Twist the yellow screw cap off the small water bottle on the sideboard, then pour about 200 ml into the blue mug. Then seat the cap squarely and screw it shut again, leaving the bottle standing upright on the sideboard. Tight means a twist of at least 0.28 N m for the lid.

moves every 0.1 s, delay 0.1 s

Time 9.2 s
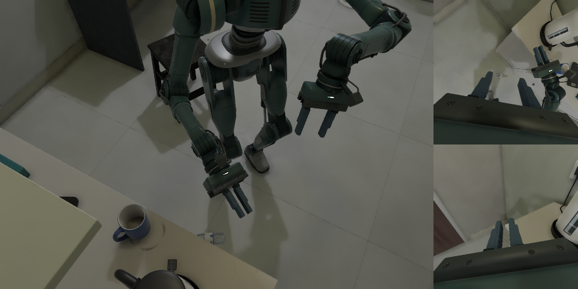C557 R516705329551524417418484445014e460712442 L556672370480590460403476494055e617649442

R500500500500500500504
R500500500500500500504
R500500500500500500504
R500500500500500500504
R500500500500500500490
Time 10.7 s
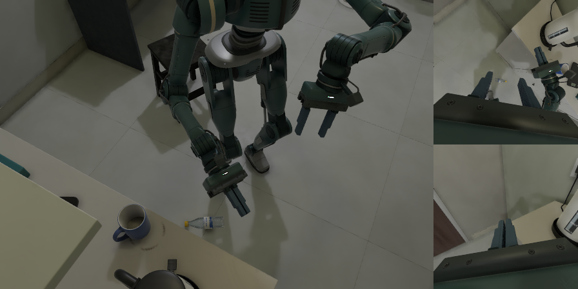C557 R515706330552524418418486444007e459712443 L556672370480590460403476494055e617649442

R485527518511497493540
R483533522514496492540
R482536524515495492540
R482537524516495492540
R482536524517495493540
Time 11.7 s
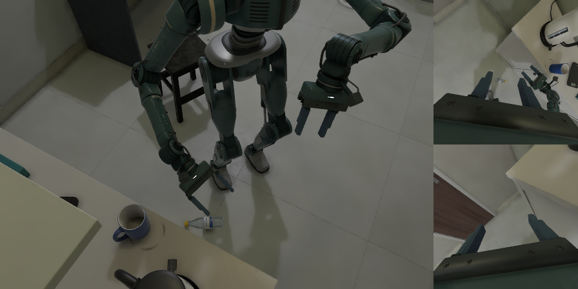C557 R499739353569548446428537441093e436702453 L556672370480590460403476494055e617649442

R498510509516507498500
R499508508516508498500
R500507506516508497500
R500508507517508497500
R500507507517508498500
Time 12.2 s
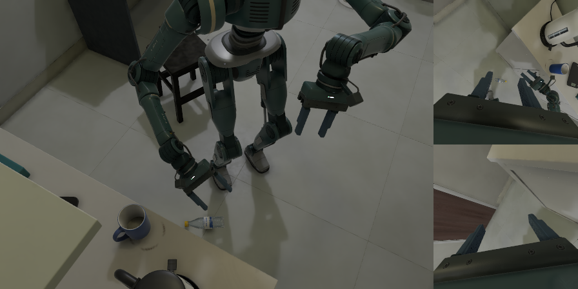C557 R498744357565560454424556465093e434700452 L556672370480590460403476494055e617649442

R500507507517507498500
R500507508517507498500e503502495
R500507508516508499500
R499509510516508499500
R497512511516509500500
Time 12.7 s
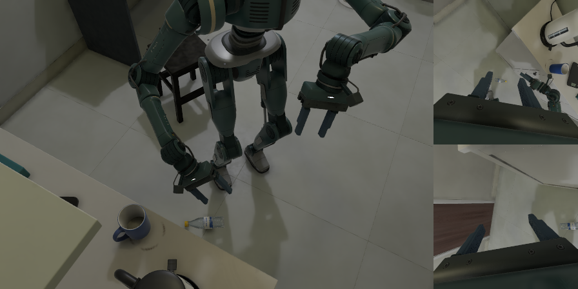C557 R498749361561571465424564496093e435701449 L556673370480590460403476494055e617649442

R495516514514510501500
R495519517513511502500
R493522520512512503500
R491524521512513504500
R491524521512514504500
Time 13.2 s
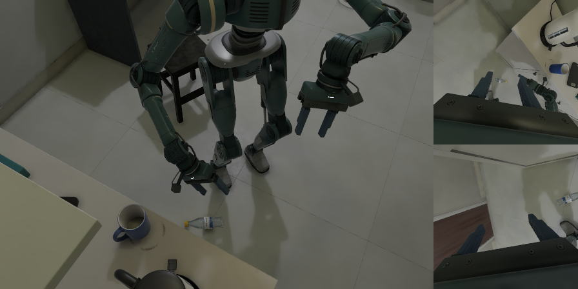C557 R495758370554580474425559529093e435701452 L556672370480590460403476494055e617649442

R491525522512514504500
R491525522511514504500
R492525522511514503500
R492525521511514503500
R492525521511514503500
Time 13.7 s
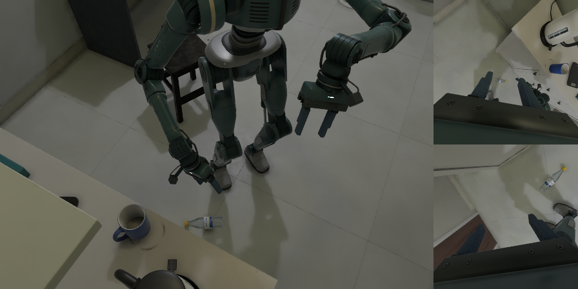C557 R490772381542589480433545559093e438704460 L556672370480590460403476494055e617649442

R492526522511515502500
R492528522510515503500
R493531521508515503500
R494534520507516503500
R495536519506517503500
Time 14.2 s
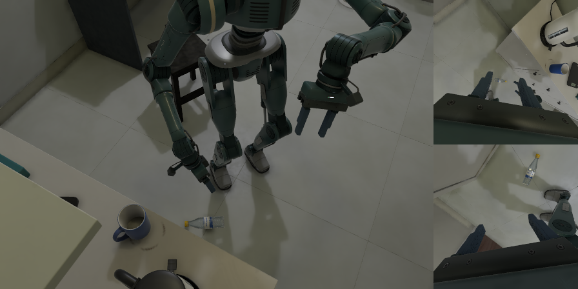C557 R485787393532594487452528583093e444708466 L556672370480590460403476494055e617649442

R495537519506517503500
R495537519505517503500
R496535518504516502500
R496531517504514501500
R496525514503512501500
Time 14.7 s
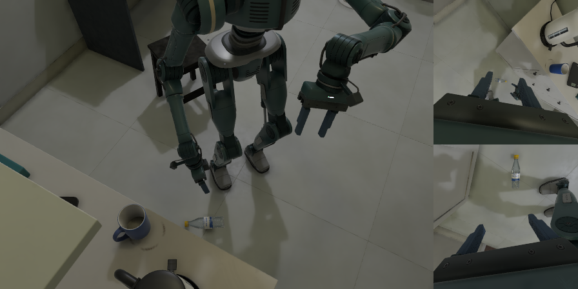C557 R482807403524596488481517597093e455712471 L556672370480590460403476494055e617649442

R498515508501508501500
R499508505501504501500
R500504502
hold
hold
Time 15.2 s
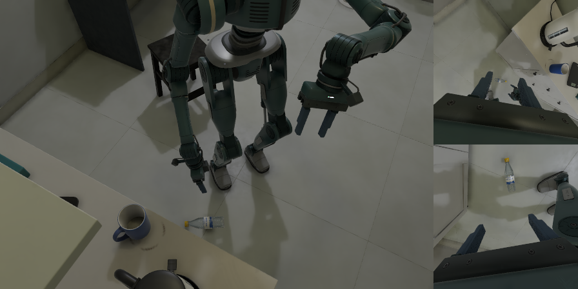C557 R481816408521597488494514599093e459714471 L556672370480590460403476494055e617649442

hold
L500501500
R499503500e502503501 L500504500
R499508500e502508501 L500508500e500507500
R500511500e500512501 L500511500e500511500
R500514500e499515501 L500514500e500515500
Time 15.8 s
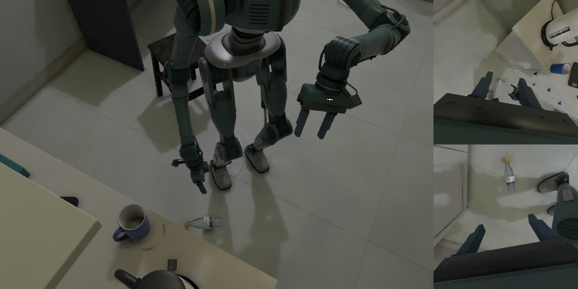C557 R481818408521597488493514599093e460716471 L556675370480590460403476494055e617650442

R500518500e500518500 L500518500e500519500
R500522500e501520499 L500521500e500521500
R500525500e502521497 L500524500e500522500
R501524500e502521497 L500525500e500522501
R501521499e500520499 L500522500e500521500
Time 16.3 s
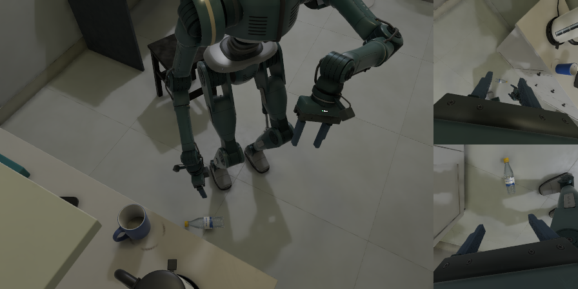C557 R481830408521597488493514599093e460726470 L556687370480590460403476494055e617661442

R500521500e500521500 L500521500e500521500
R499520500e500521501 L500520500e500520500
R500520500e500521501 L500520500e500520500
R500521500e500521500 L500520500e500521500
R500522500e500521499 L500521500e500521500
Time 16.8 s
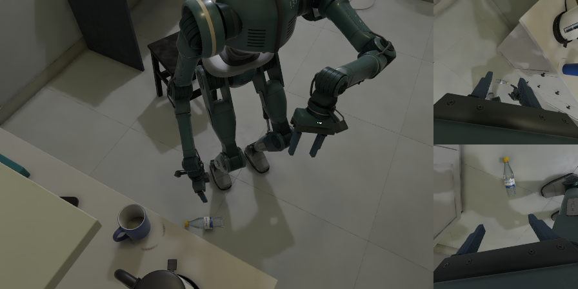C557 R481841407521597488493514599093e460737470 L556698370480590460403476494055e617672442

R500520500e499520500 L500520500e500520500
R500519500e499520501 L500520500e500520500
R500520500e500520501 L500520500e500520500
R500520500e500521501 L500520500e500521500
R500521500e500521500 L500521500e500521500
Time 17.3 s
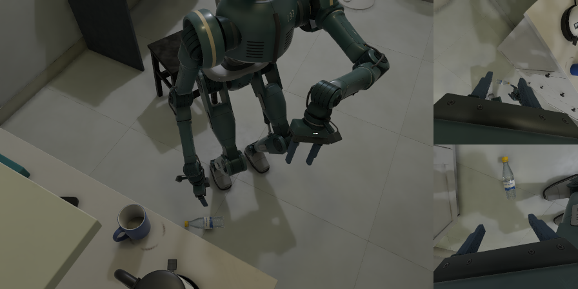C557 R481853408521597488493514599093e460749470 L556710370480590460403476494055e617684442

R500520500e500520500 L500520500e500520500
R500520500e500520500 L500520500e500520500
R500520500e500520500 L500521500e500520500
R500521500e500520500 L500520500e500520500
R500521499e500520500 L500520500e500521500
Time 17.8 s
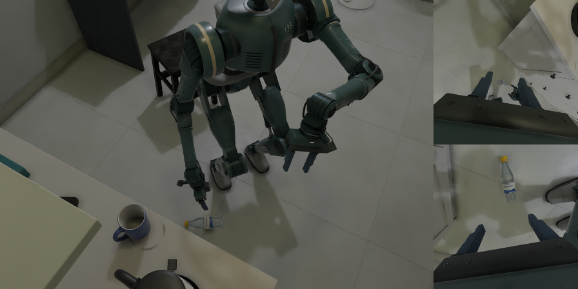C557 R481864408521597488493514599093e460760470 L556721370480590460403476494055e617695442

R500520500e500520501 L500520500e499521500
R500520500e500520501 L500521500e500521500
R500520500e500520501 L500521500e500520500
R500520500e500520500 L500520500e500520500
R500520500e500520501 L500520500e500520500
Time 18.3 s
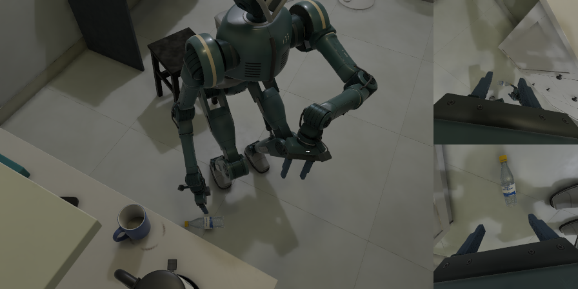C557 R481875407521597488493514599093e460771470 L556732370480590460403476494055e617707442

R500520500e500520500 L500520500e500520500
R500521500e500520500 L500520500e500520500
R500520500e499520500 L500520500e500520500
R500519500e499520501 L500520500e500520500
R500519500e500520501 L500520500e500520500
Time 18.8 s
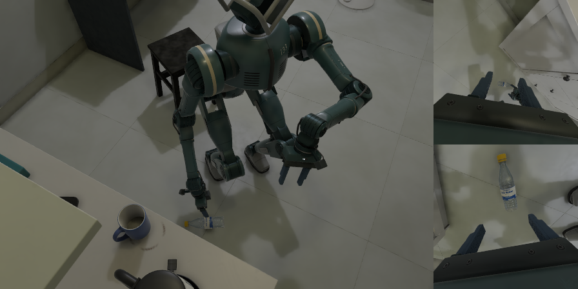C557 R481887407521597488493514599093e460782470 L556744370480590460403476494055e617718442

R500520500e500520501 L500519500e500520500
R500518500e499520502 L500517500e499519499
R500514500e498519504 L500514500e499517499
R500510500e498513503 L500510500e499512499
R500507500e499507501 L500506500
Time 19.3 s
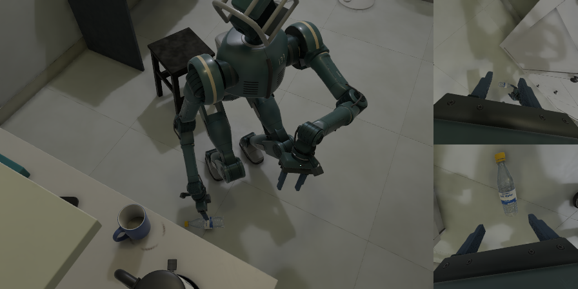C557 R481896407521597488493514599093e460793471 L556753370480590460403476494055e617728442

Re500502500
hold
L500501500
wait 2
R500501500 L500501500
R500505500e500505500 L500506500e500505500
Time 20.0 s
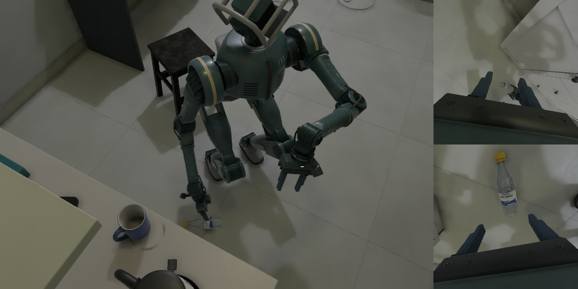C557 R481897407521597488493514599093e460795471 L556754370480590460403476494055e617730442

R500513500e500513500 L500514500e500513500
R500520500e501519500 L500521500e500520500
R500522500e501521499 L500522500e500521500
R500521500e500521501 L500520500e500520500
R500514500e499516502 L500513500e500515500
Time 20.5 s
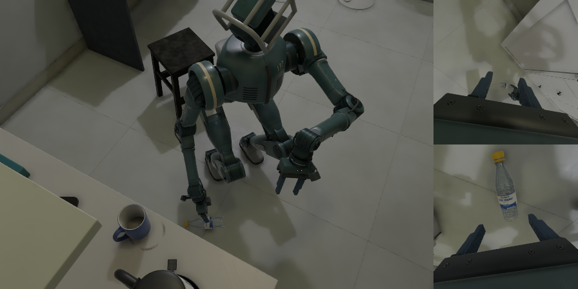C557 R481905408521597488493514599093e460803471 L556762370480590460403476494055e617738442

hold
hold
hold
hold
hold
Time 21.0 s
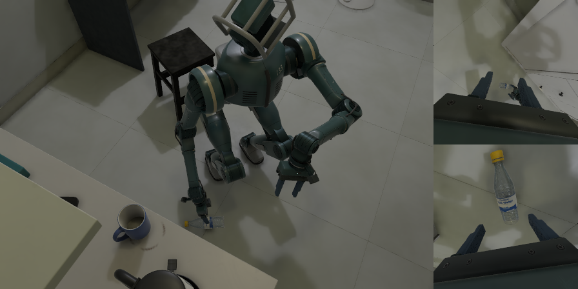C557 R481908408521597488493514599093e460807471 L556765370480590460403476494055e617741442

R500501500 L500501500
R500503500 L500503500
R500504500e500504500 L500505500e500504500
R500503500e499504501
hold
hold
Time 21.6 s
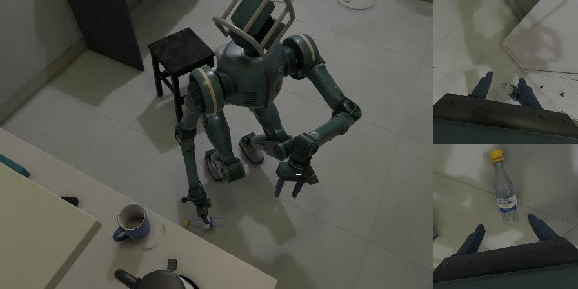C557 R481909407521597488493514599093e460808471 L556766370480590460403476494055e617743442

hold
hold
Re491498496
R500500499e480495491
Re476492487
Re476491484
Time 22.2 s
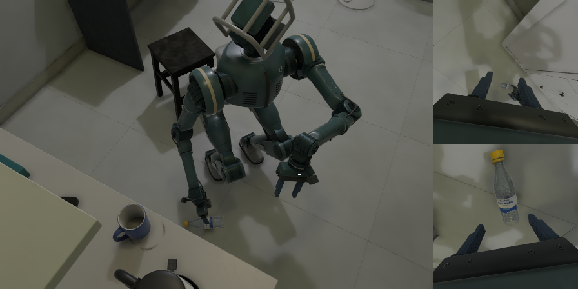C557 R481909407521597488493514599093e456807469 L556766370480590460403476494055e617743442

Re478491483
Re480491482
Re482490481
Re484490479
Re487490479
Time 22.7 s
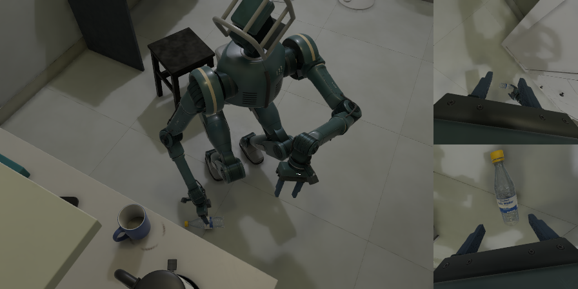C557 R481909407521597488493514599093e444802460 L556766370480590460403476494055e617743442

Re489490478
R499500500e490490478
Re492491479
R500500499499500500500e495493483
hold
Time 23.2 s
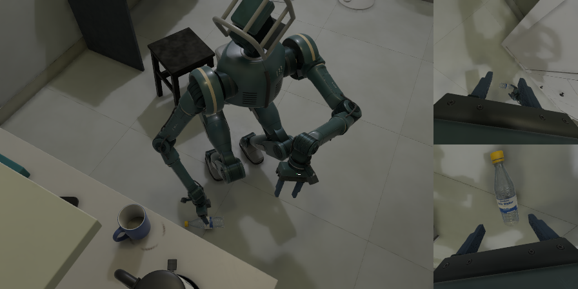C557 R481910408521597488494514599093e438797448 L556766370480590460403476494055e617743442

hold
hold
L500501500
R500506500e500505499 L500506500e500506500
R500514500e500514499 L500515500e500515500
R500521500e501520500 L500522500e500521500
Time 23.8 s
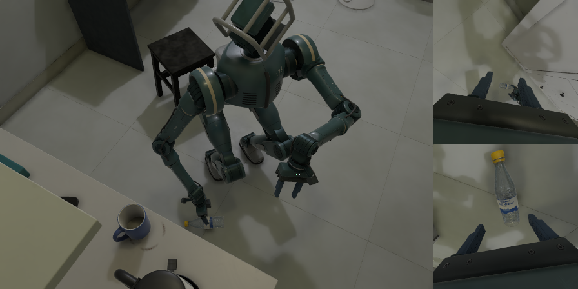C557 R481912407521597487494514599093e438797446 L556768370480590460403476494055e617744442

R500524500e502522500 L500523500e500522500
R500522500e501521500 L500521500e500521500
R500516500e496518501 L500516500e500518500
R499507500e496509501 L500507500
Re499502500
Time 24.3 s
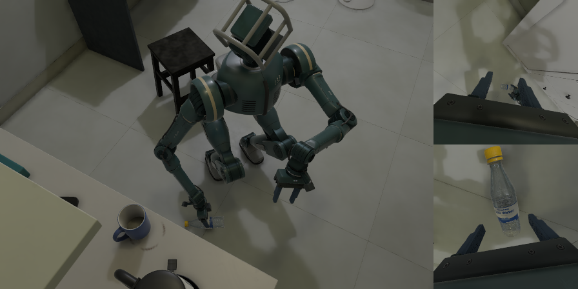C557 R481922407521597487494514599093e438808446 L556779370480590460403476494055e617755442

hold
hold
hold
R500503500501500500497
R500508500501500500496
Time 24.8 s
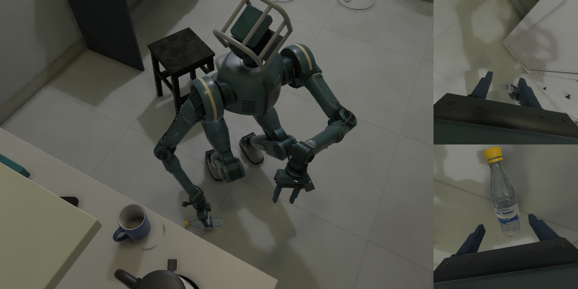C557 R481922407521597488494514599093e438809446 L556779370480590460403476494055e617755442

R499515499502501501500
R498520498503501502497
R499522498503501502500
R499522498503501502497
R499519498
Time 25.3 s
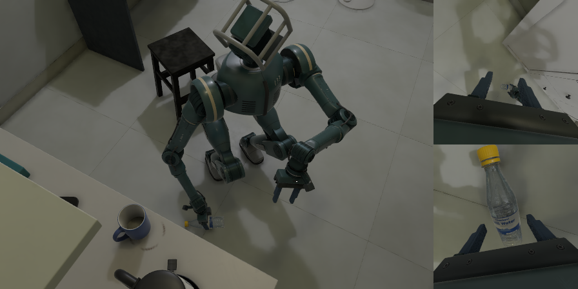C557 R481932407519598492495509599083e446813442 L556779370480590460403476494055e617755442

R499515499502500501500
R499513500
R500511500
R500507500
R500504500500500500497
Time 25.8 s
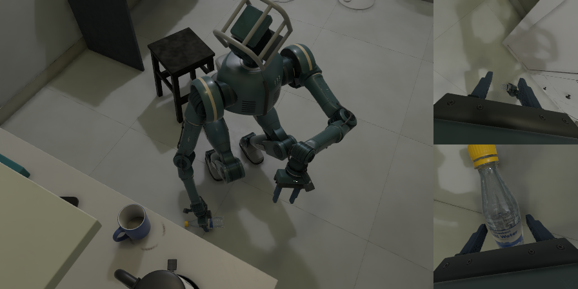C557 R480939406518598494495507600083e459817440 L556779370480590460403476494055e617755442

R500503500500500500497
R500501500
hold
R499500500500500500493
hold
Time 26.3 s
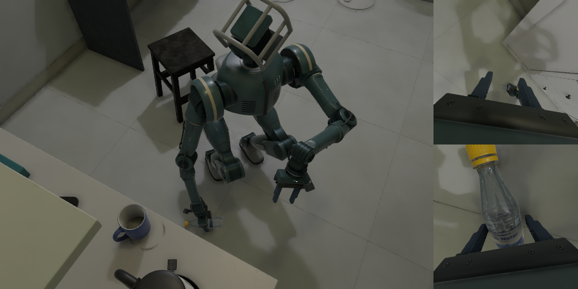C557 R480940406518598494495507600076e461818440 L556779370480590460403476494055e617755442

R500500500500500500493
hold
R500500500500500500493
hold
R500500501500500500493
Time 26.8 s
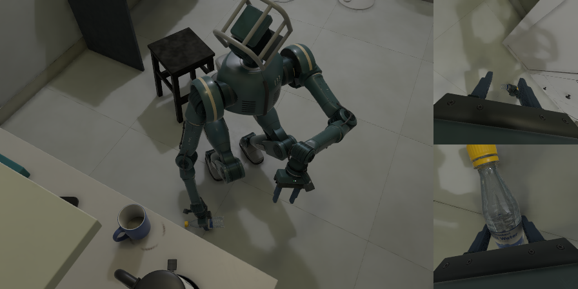C557 R480940406518598494495507600061e461818439 L556779370480590460403476494055e617755442

hold
hold
R500500501500500500493
hold
hold
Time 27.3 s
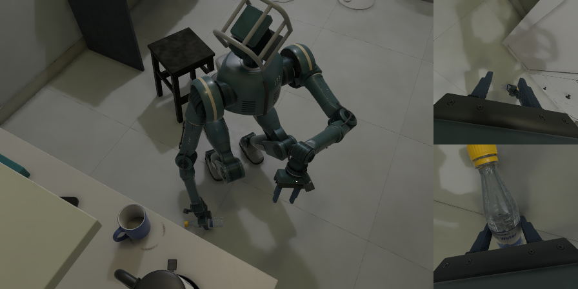C557 R480940406518598493495508600057e461818440 L556779370480590460403476494055e617755442

hold
R500499501501500500493 L500498500
R500496501501500500504e500495499 L500495500e500496500
R500491499e501491499 L500492500e500492500
R500487498e501488499 L500489500e500489500
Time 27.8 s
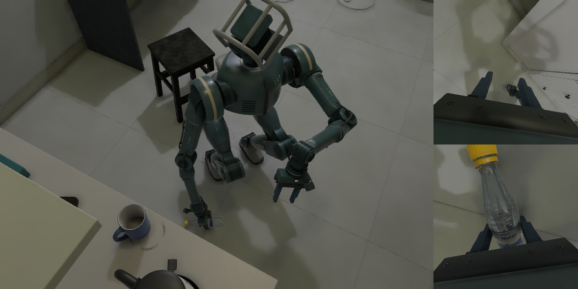C557 R480939407518598494495507600056e461817440 L556778370480590460403476494055e617754442

R500484499e498484500 L500487500e500486500
R500481499e497482500 L500483500e500483500
R500479500e496480500 L500480500e500480500
R500476500e493477500 L500477500e500478500
R500474500e489476500 L500475500e500477500
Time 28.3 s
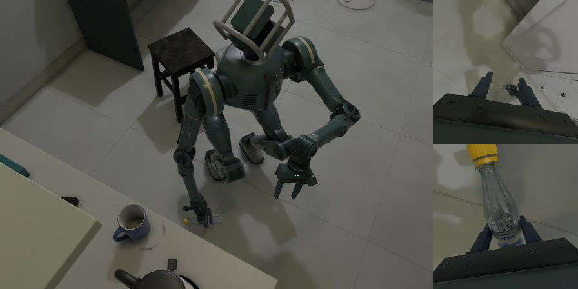C557 R480929406518598494495507600056e460809439 L556768370480590460403476494055e617746442

R500476500e491477500 L500476500e500478500
R499480500e497480500 L500480500e500481500
R500481500e499481500 L500482500e500482500
R500481500e501481500 L500483500e500482500
R500481500e501481500 L500482500e500481500
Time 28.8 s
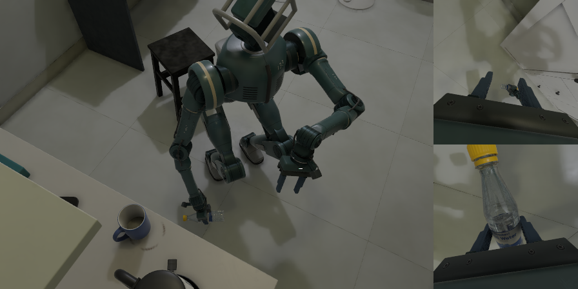C557 R480917406518598494495507600056e457797439 L556756370480590460403476494055e617734442

R500479499e499480500 L500480500e500480500
R501478499e497479500 L500479500e500479500
R500479500e498480500 L500480500e500480500
R499481501e501481500 L500482500e500482500
R500479500e499479500 L500480500e500480500
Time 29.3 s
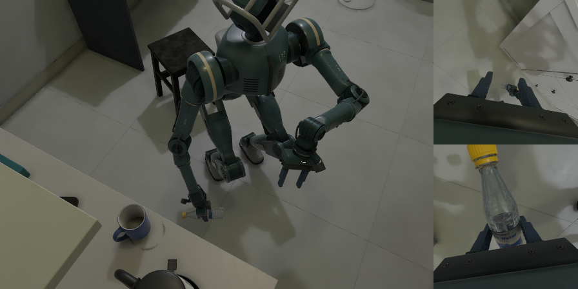C557 R480906406518598494495507600056e457786439 L556745370480590460403476494055e617723442

R501479500e499480500 L500480501e500480500
R500480500e500480500 L500480501e500480500
R499481500e501480500 L500481500e500481500
R500480499e500480500 L500481500e500481500
R500480500e500480501 L500481500e500481500
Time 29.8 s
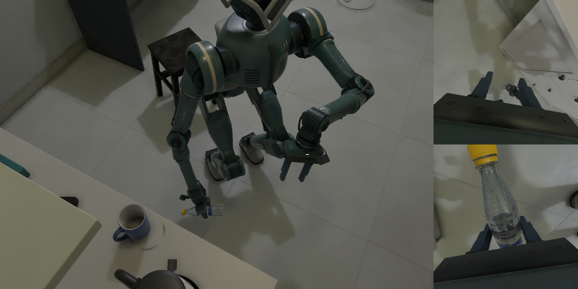C557 R480895406518598494495507600056e457775439 L556734370480590460403476494055e617712442

R500478500e497479500 L500479500e500479500
R500478500e497478500 L501479500e500479500
R500479500e499479500 L500480500e500480500
R500480500e501480500 L500481500e500480500
R500480500e501480500 L500480500e500480500
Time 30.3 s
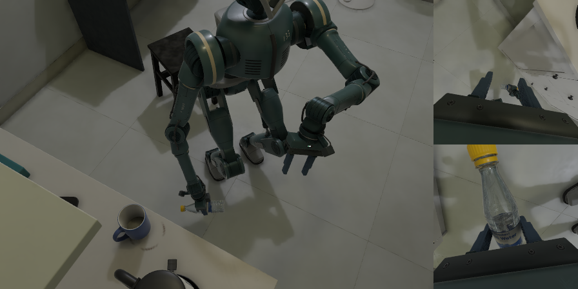C557 R480884406518598494495507600056e457764439 L556723370480590460403476494055e617701442

R500479500e498479500 L500479500e500479500
R500479500e498480500 L500480500e500480500
R500480500e500480500 L500481500e500481500
R500480500e499480500 L500480500e500481500
R500480499e499480500 L500480500e500480500
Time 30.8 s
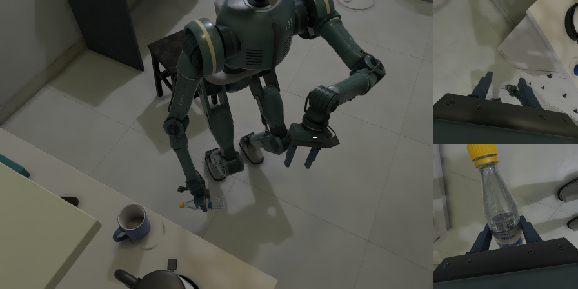C557 R480873407518598494495507600056e457753439 L556712370480590460403476494055e617690442

R499479500e498480500 L500480500e500480500
R500479500e498479500 L500480500e500480500
R500481500e501480500 L500481501e500481500
R500481499e502481500 L500482501e500482500
R500479500e499479501 L501480500e500480500
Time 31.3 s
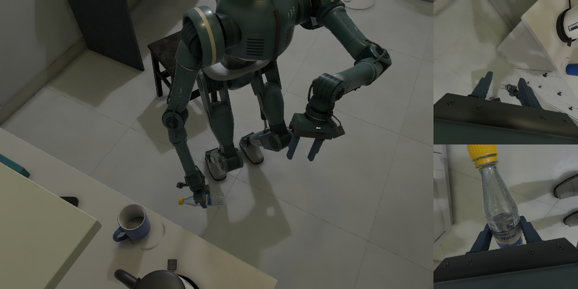C557 R480862406518598494495507600056e457742439 L556701370480590460403476494055e617679442

R500479500e498479501 L500479500e500479500
R500479500e498480500 L500479500e500479500
R500480500e500480500 L500481500e500481500
R500480500e500480500 L500481500e500481500
R500480500e499480500 L500481500e500480500
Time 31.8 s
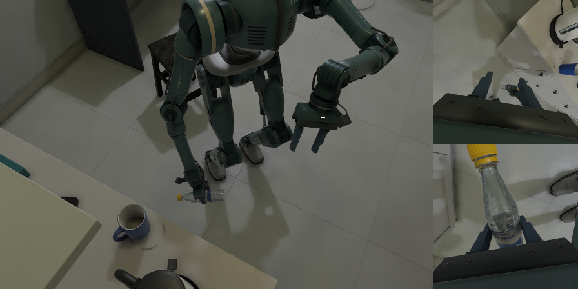C557 R480851406518598494495507600056e457731439 L556690370480590460403476494055e617668442

R500480500e499480500 L500480500e500480500
R500482500e502481500 L500482500e500482500
R500485499e508483500 L500485500e500484501
R500488499e510486500 L500489500e501486501
R500491500e505490500 L500492500e501491501
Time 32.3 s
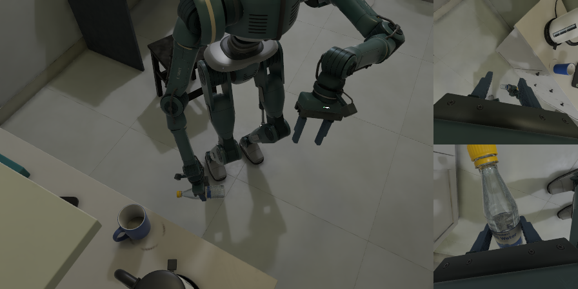C557 R480842406518598494495507600056e459721439 L556681370480590460403476494055e617658442

R500494500e502495500 L500495500
Re500498500
hold
hold
hold
